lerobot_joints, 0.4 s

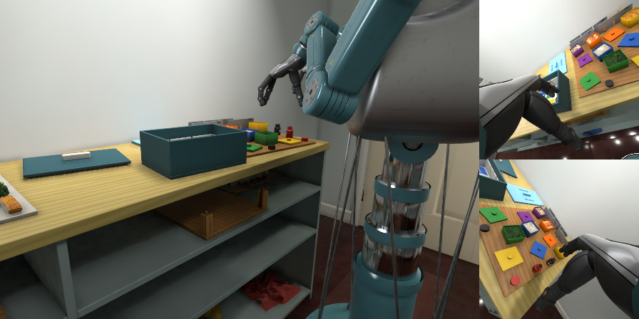R joints 19 113 -51 127 42 -21 64, 345 -450 1010, 0 0 -100, 100 0 0, 96, tips 15 -12 123, 21 106 124, 4 106 125. L joints 27 -9 -61 114 -17 -115 53, 343 -62 993, -2 -1 -100, -100 0 2, 96, tips 15 12 123, 21 -106 124, 4 -106 125. Torso joints 391. Base. Camera 84 838 1068, 39 -88 -27, -91 -41 2
{"right_j1.pos": 18.8, "right_j2.pos": 112.7, "right_j3.pos": -51.5, "right_j4.pos": 127.2, "right_j5.pos": 42.1, "right_j6.pos": -20.7, "right_j7.pos": 64.1, "right_grip.pos": 100, "right_thumb_x.pos": 15.0, "right_thumb_y.pos": -12.0, "right_thumb_z.pos": 123.1, "right_index_x.pos": 21.2, "right_index_y.pos": 105.6, "right_index_z.pos": 124.3, "right_middle_x.pos": 4.0, "right_middle_y.pos": 106.3, "right_middle_z.pos": 125.3, "left_j1.pos": 27.3, "left_j2.pos": -8.8, "left_j3.pos": -61.1, "left_j4.pos": 114.4, "left_j5.pos": -16.6, "left_j6.pos": -114.9, "left_j7.pos": 53.3, "left_grip.pos": 100, "left_thumb_x.pos": 15.2, "left_thumb_y.pos": 11.9, "left_thumb_z.pos": 123.1, "left_index_x.pos": 21.2, "left_index_y.pos": -105.6, "left_index_z.pos": 124.3, "left_middle_x.pos": 4.1, "left_middle_y.pos": -106.2, "left_middle_z.pos": 125.3, "t1.pos": 391.1, "forward.pos": 0.0, "left.pos": 0.0, "turn_left.pos": 0.0}

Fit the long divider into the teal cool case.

{"right_j1.pos": 19.0, "right_j2.pos": 112.8, "right_j3.pos": -51.7, "right_j4.pos": 127.4, "right_j5.pos": 41.9, "right_j6.pos": -20.6, "right_j7.pos": 64.3, "right_grip.pos": 100, "right_thumb_x.pos": 15.0, "right_thumb_y.pos": -12.0, "right_thumb_z.pos": 123.1, "right_index_x.pos": 21.2, "right_index_y.pos": 105.6, "right_index_z.pos": 124.3, "right_middle_x.pos": 4.0, "right_middle_y.pos": 106.3, "right_middle_z.pos": 125.3, "left_j1.pos": 27.3, "left_j2.pos": -8.9, "left_j3.pos": -61.2, "left_j4.pos": 114.5, "left_j5.pos": -16.7, "left_j6.pos": -115.3, "left_j7.pos": 53.3, "left_grip.pos": 100, "left_thumb_x.pos": 15.2, "left_thumb_y.pos": 11.9, "left_thumb_z.pos": 123.1, "left_index_x.pos": 21.2, "left_index_y.pos": -105.6, "left_index_z.pos": 124.3, "left_middle_x.pos": 4.1, "left_middle_y.pos": -106.1, "left_middle_z.pos": 125.3, "t1.pos": 391.1, "forward.pos": 25.3, "left.pos": -101.7, "turn_left.pos": -8.1}
